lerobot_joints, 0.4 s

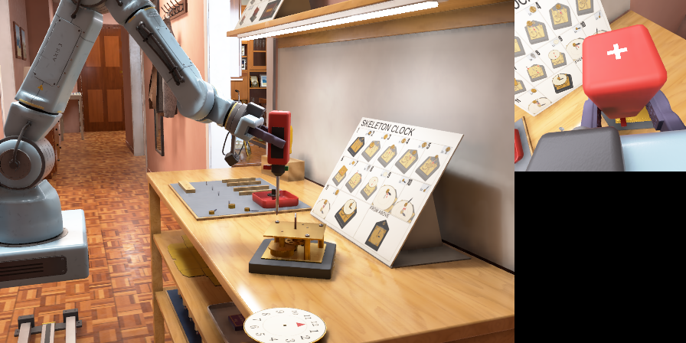R joints 11 20 -12 124 19 -34 7, 583 -231 247, 79 -45 -41, -50 -87 0, 41. Torso joints 503. Base. Camera 171 -1256 387, 32 93 -19, 94 -33 0
{"j1.pos": 11.0, "j2.pos": 20.2, "j3.pos": -12.2, "j4.pos": 124.0, "j5.pos": 18.9, "j6.pos": -34.4, "j7.pos": 6.9, "grip.pos": 58, "t1.pos": 503.3, "forward.pos": 0.0, "left.pos": 0.0, "turn_left.pos": 0.0}

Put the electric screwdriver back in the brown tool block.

{"j1.pos": 10.7, "j2.pos": 20.1, "j3.pos": -12.3, "j4.pos": 124.1, "j5.pos": 19.3, "j6.pos": -34.5, "j7.pos": 6.5, "grip.pos": 44, "t1.pos": 503.4, "forward.pos": 0.0, "left.pos": 44.4, "turn_left.pos": 0.0}
